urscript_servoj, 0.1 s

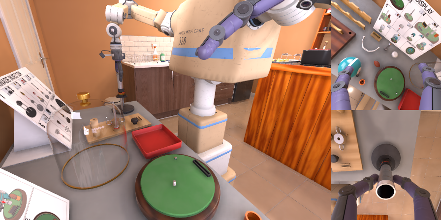R joints 125 52 -130 125 -69 10 -111, 317 -347 975, 0 0 -100, -3 -100 0, 25, tips 0 -21 146, 0 20 146. L joints 19 112 2 140 -66 2 -87, 345 436 1114, 55 3 -83, 54 -78 33, 126, tips 0 75 146, 0 -74 147. Torso joints 536. Base. Camera 520 516 1139, -46 -80 -39, -87 50 1
servoj([2.1855, 0.9127, -2.2669, 2.1765, -1.2061, 0.1812, -1.9412]) # right
rq_move(204) # right
set_thumb([0.000, -0.021, 0.146]) # right
set_index([0.000, 0.020, 0.146]) # right
servoj([0.3331, 1.9581, 0.0420, 2.4422, -1.1569, 0.0390, -1.5180]) # left
rq_move(0) # left
set_thumb([0.000, 0.075, 0.146]) # left
set_index([0.000, -0.074, 0.147]) # left
set_torso([0.536])
set_base([0.000, 0.000, 0.0000])

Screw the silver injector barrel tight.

rq_move(237) # right
set_thumb([0.000, -0.008, 0.141]) # right
set_index([0.000, 0.003, 0.140]) # right
set_base([0.000, 0.000, 0.0002])
